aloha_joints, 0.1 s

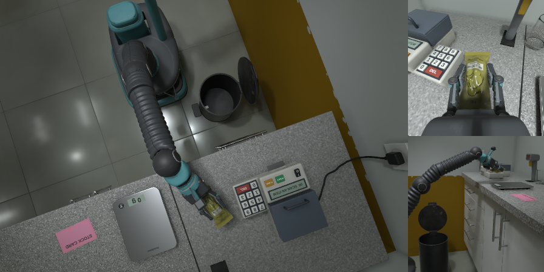R joints -5 30 36 20 54 159, 828 127 942, 82 34 -45, 39 -92 0, 42. Torso joints 57. Camera 634 150 1733, -5 3 -100, 34 94 1
[-0.081, 0.527, 0.631, 0.352, 0.937, 2.776, 0.44, 0.057]

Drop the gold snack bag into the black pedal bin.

[-0.080, 0.528, 0.621, 0.352, 0.945, 2.778, 0.44, 0.057]
